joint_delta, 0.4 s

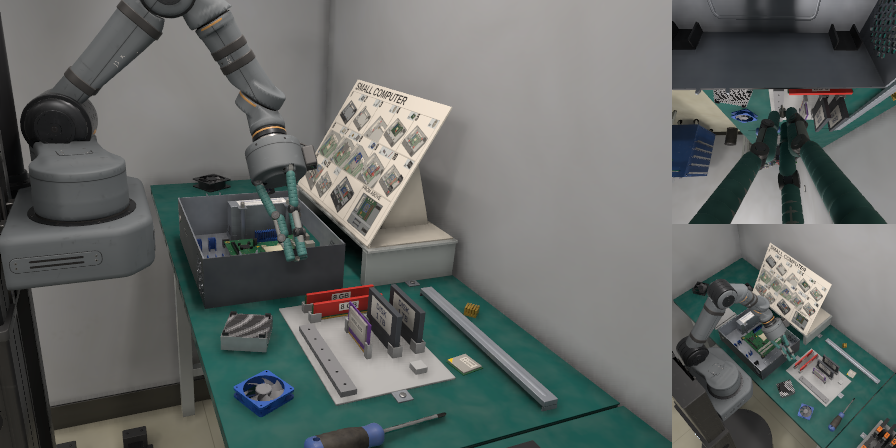R joints -100 107 33 115 -78 52 79, 384 -75 113, 5 -64 -77, 74 54 -41, 12. Torso joints 719. Base. Camera 102 -894 491, 37 86 -35, 93 -37 5

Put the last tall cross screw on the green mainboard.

R538349526514472632685497 B500500500
